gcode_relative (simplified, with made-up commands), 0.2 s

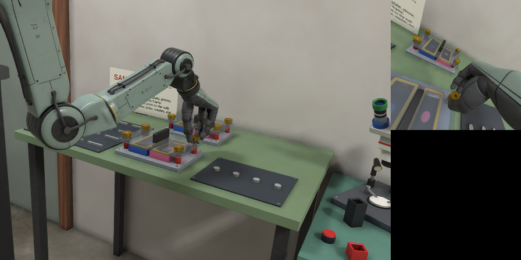R 542 -235 68, 1 0 -100, 91 -41 1, 27, tips 17 28 149, 31 75 150, 8 73 149, -13 51 67. Camera -491 -542 431, 91 27 -31, 31 -95 8

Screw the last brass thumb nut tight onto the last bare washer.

G91 G1 X18.4 Y3.8 Z-0.3 A0.0 B0.2 C1.8 S29.0
M100 (thumb) 0.2 -4.1 -0.5
M100 (index) -0.1 3.7 -0.1
M100 (middle) 0.0 4.1 0.0
